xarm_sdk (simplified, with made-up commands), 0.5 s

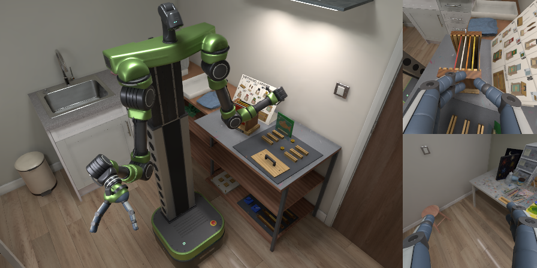R 473 -557 458, 71 -50 -50, -57 -82 0, 126, tips 0 -75 146, 12 74 147, -12 74 147. L 22 678 239, -69 -18 -70, -15 98 -10, 13, tips 0 15 146, 12 -15 147, -12 -15 147. Base. Camera 1136 -630 1331, -64 45 -63, 60 80 -4
right.set_servo_cartesian([472.8, -557.2, 457.7, 180.0, -59.9, -35.0])
right.set_gripper_position(850)
right.move_thumb(0.0, -74.9, 145.6)
right.move_index(11.5, 73.7, 146.7)
right.move_middle(-11.5, 73.7, 146.7)
left.set_servo_cartesian([21.9, 677.9, 238.7, -171.8, -45.1, -177.1])
left.set_gripper_position(89)
left.move_thumb(0.0, 15.4, 145.6)
left.move_index(11.5, -14.8, 146.6)
left.move_middle(-11.5, -15.0, 146.8)
base.move(0.0, 0.0, 0.0)

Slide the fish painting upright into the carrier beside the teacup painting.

right.set_servo_cartesian([472.8, -557.2, 457.7, 180.1, -59.9, -35.1])
right.move_index(11.5, 73.6, 146.7)
right.move_middle(-11.5, 73.6, 146.7)
left.set_servo_cartesian([145.7, 750.3, 230.6, -172.5, -38.5, -181.4])
left.set_gripper_position(90)
left.move_thumb(0.0, 16.0, 145.6)
left.move_index(11.5, -15.2, 146.7)
left.move_middle(-11.5, -15.3, 146.2)
